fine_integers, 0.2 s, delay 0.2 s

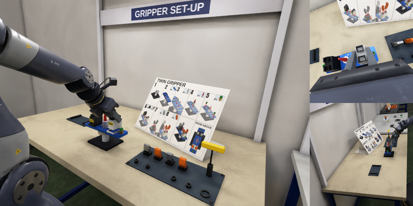R 423 54 128, 66 0 -75, 0 -100 0, 29. Base. Camera -42 -423 373, 82 51 -26, 54 -84 5
42278,5376,12818,29352,-39,11162,2943,0,0,0

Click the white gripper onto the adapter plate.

42275,5455,11700,29353,77,11303,0,1,-1,0
